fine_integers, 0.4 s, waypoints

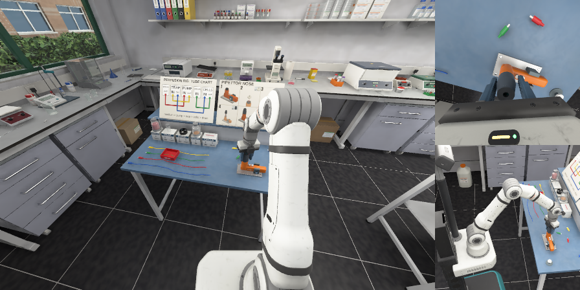R 600 -13 953, 0 1 -100, 22 -98 -1, 45. Base. Head 0 40. Camera 9 150 1546, 77 0 -64, 0 -100 0
59971,-1284,95287,-31167,-3469,-53,4540,0,0,0,8,6964

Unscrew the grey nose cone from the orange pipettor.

59954,-1298,95288,-31195,-3216,-33,540,4,0,0,11,6964
